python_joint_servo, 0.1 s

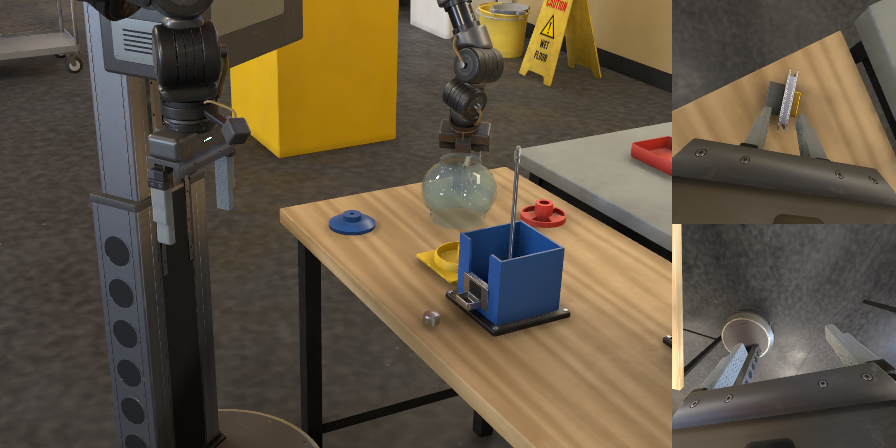R joints -30 118 17 121 -64 12 136, 384 -488 388, 0 0 -100, 0 -100 0, 110. L joints 62 67 -121 90 -49 -30 43, 280 628 62, -12 41 -91, 96 28 0, 36. Torso joints 873. Camera 1130 -1421 909, -46 79 -41, 86 50 0
right.servo_j([-0.526, 2.063, 0.296, 2.119, -1.112, 0.217, 2.371])
right.gripper.move(0.110)
left.servo_j([1.074, 1.166, -2.110, 1.566, -0.862, -0.525, 0.747])
left.gripper.move(0.036)
torso.move(0.873)

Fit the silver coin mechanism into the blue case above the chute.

left.servo_j([1.076, 1.168, -2.110, 1.569, -0.865, -0.525, 0.747])
left.gripper.move(0.000)
